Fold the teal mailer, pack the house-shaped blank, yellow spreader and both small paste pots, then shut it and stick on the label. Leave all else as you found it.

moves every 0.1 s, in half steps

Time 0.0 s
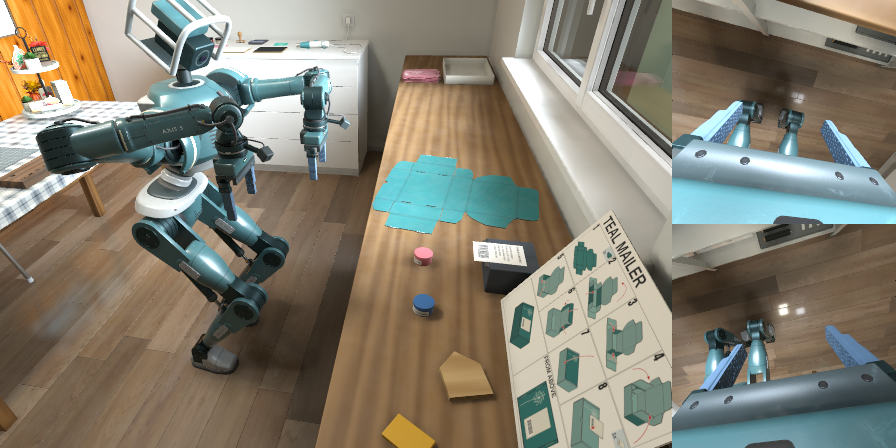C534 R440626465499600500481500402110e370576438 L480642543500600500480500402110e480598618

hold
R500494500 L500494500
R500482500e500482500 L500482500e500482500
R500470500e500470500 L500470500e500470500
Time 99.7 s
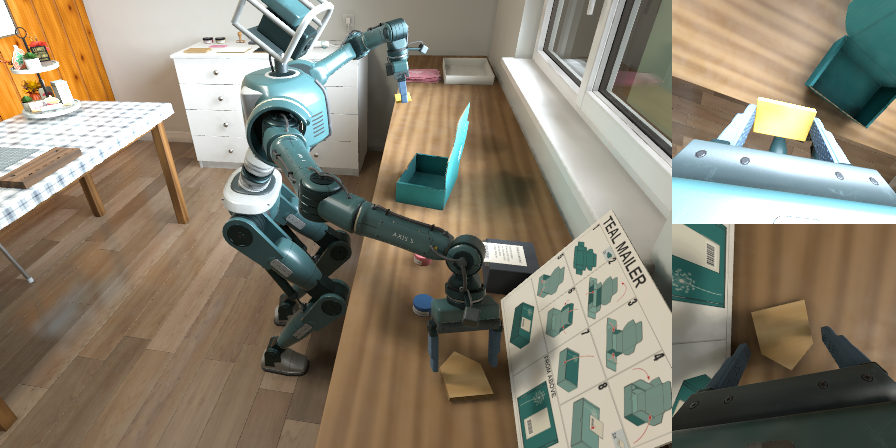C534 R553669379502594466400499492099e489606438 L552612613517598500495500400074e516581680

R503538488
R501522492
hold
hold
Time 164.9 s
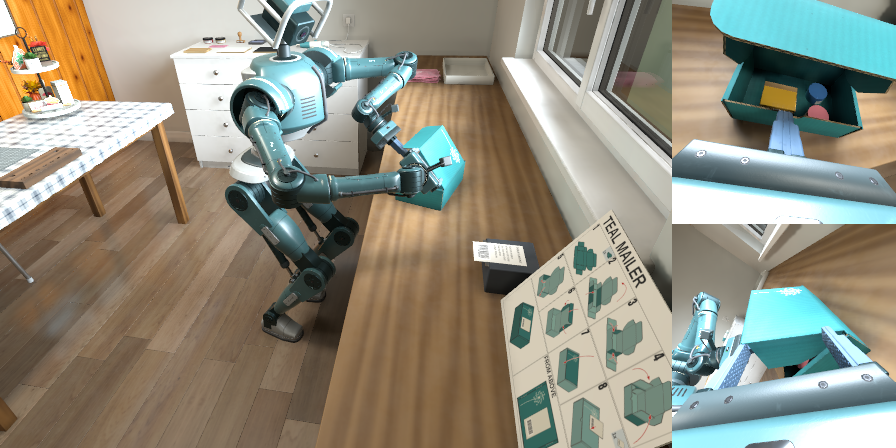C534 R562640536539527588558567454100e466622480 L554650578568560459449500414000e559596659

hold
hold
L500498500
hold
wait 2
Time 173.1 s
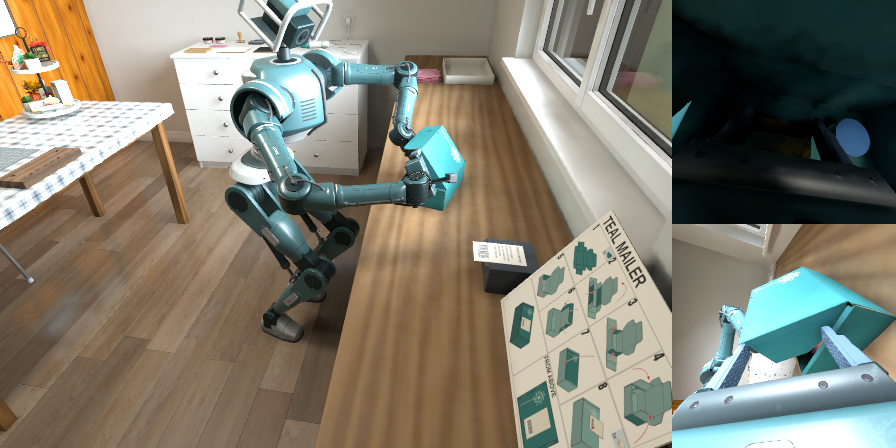C534 R560643537529520594538587470100e470629483 L583669564564568464451500413079e559604652

L500502500500500500490
hold
L503502498
L509500495498500497500
L512500493
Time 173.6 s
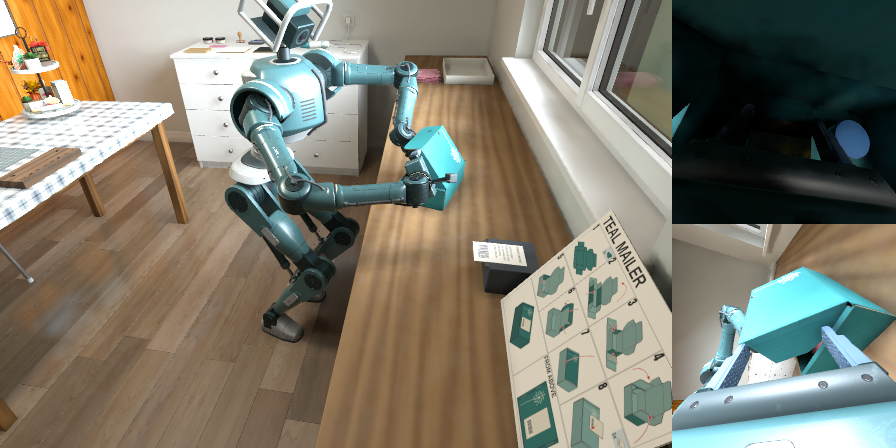C534 R560643537529520594538587470100e470629483 L583669563565567464451500413079e559604652

L515500493498500497500
L515500490498500497500
L515502490498500497500
L512502493
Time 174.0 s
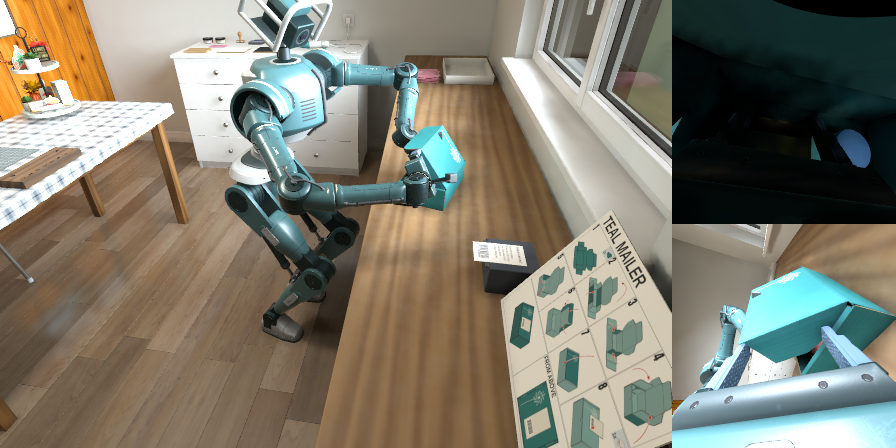C534 R560643537529520594538587470100e470629483 L586669561566566463452500413079e559605651

hold
hold
hold
L502502499500500497510
L502502499500500497509
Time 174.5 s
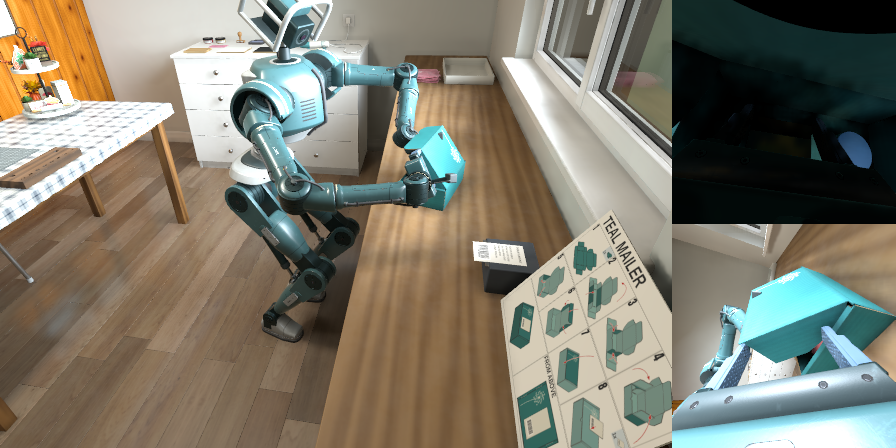C534 R560643537529520594538587470100e470629483 L587669561567565463451500413085e559605651

hold
hold
L497494502
L488484507498500497500
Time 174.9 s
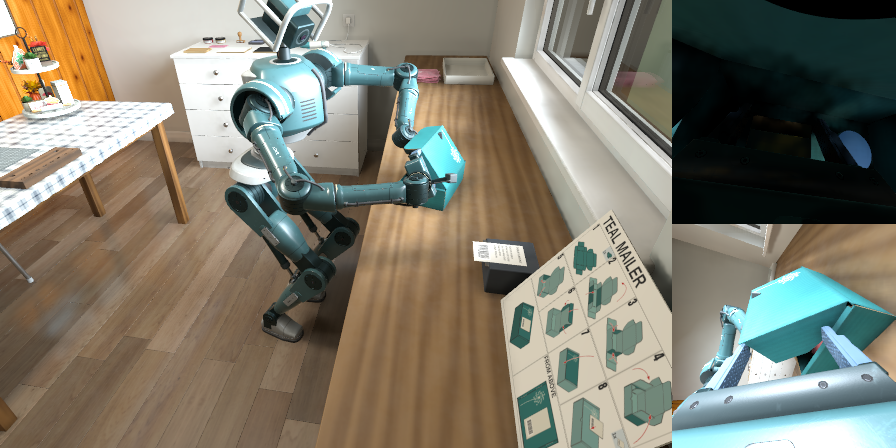C534 R560643537529520594538587470100e470629483 L586668562567564463451500413088e559605651

L480476510496500495500e501484512
L475474510496500495500
L471474508496500495500
L466476509
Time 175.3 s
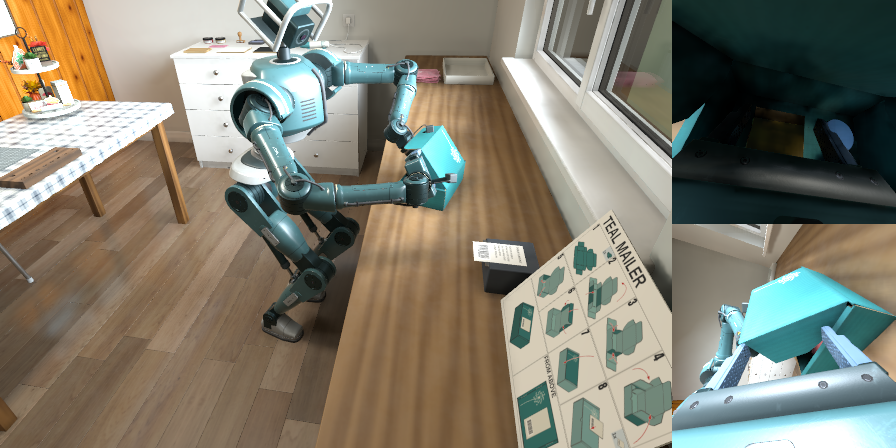C534 R560643537529520594538587470100e470629483 L580663564569561461451500413088e559602653

L472482507
L485492504
hold
hold
hold
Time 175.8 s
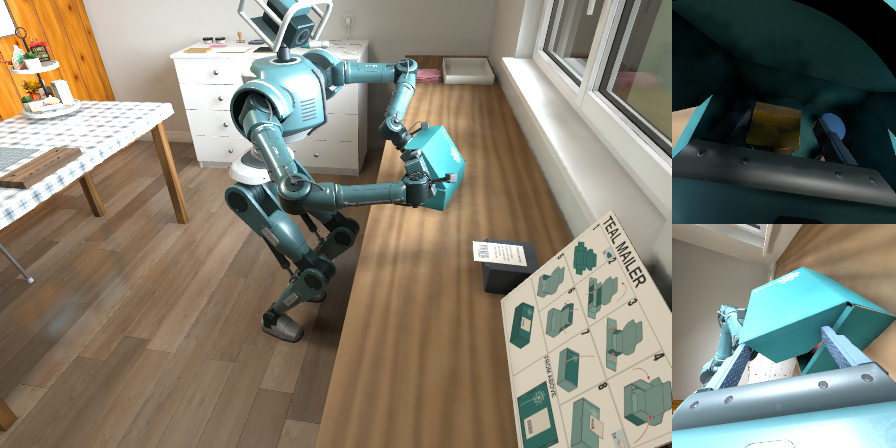C534 R560643537529520594538587470100e470629483 L577661565569561461451500413088e559602654

L484500487500500500472
L470500475501500502500
L464500467504500505500e498494458
L467500468505500506500
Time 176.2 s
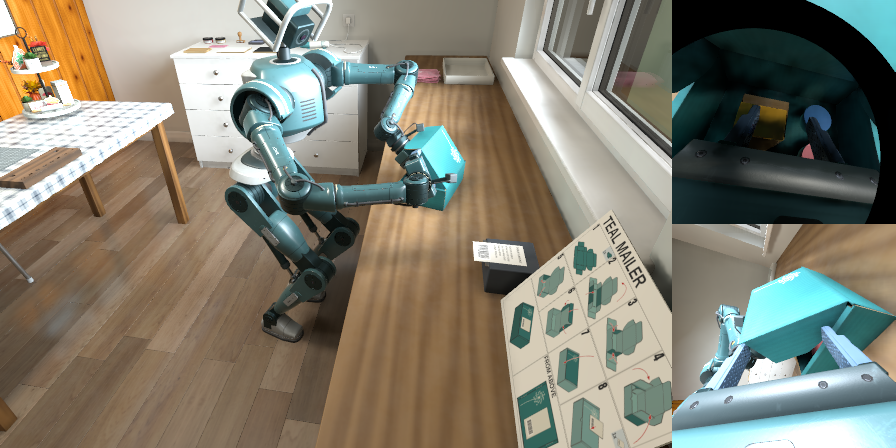C534 R560643537529520594538587470100e470629483 L572661560568563462451500413061e559602648

L466502466505500509500
L464504464505500509500
L466504463506500511500
L469506464508500514500
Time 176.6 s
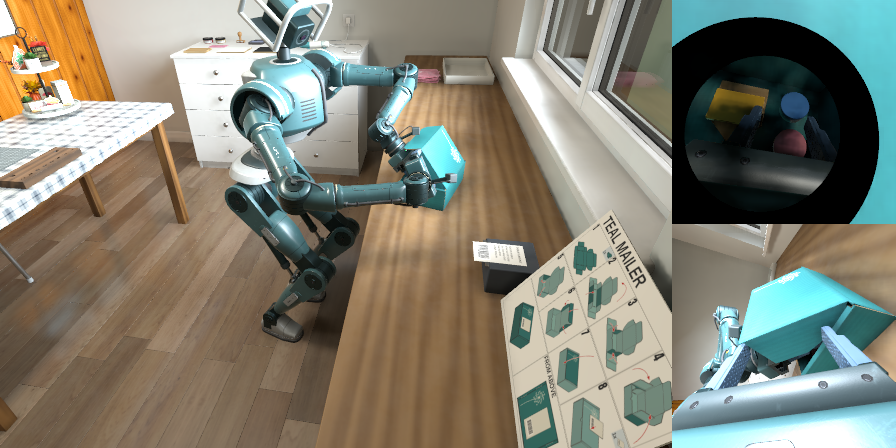C534 R560643537529520594538587470100e470629483 L564661552564569465451500413060e558602639

L477516477509500518500e493498472
L487524493509500518500
L494526502508500517500
L498524501507500512500
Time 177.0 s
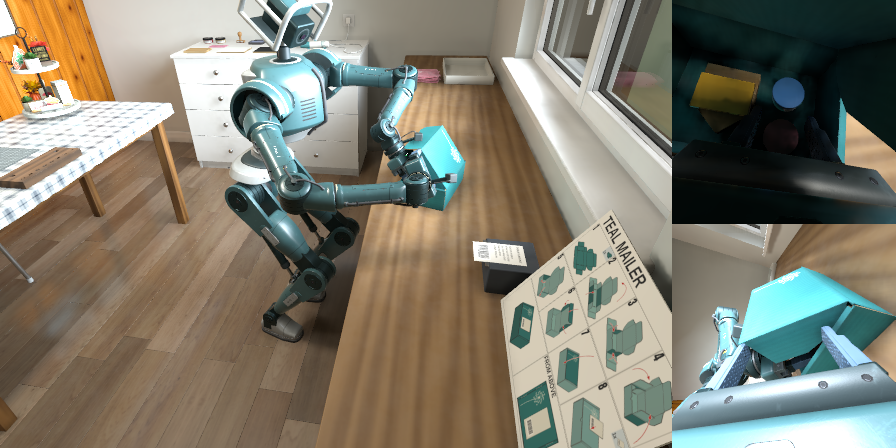C534 R560643537529520594538587470100e470629483 L561666551555578470452500413060e557603635

L500514500503500508500
L500506500
hold
hold
L502500499500500500460
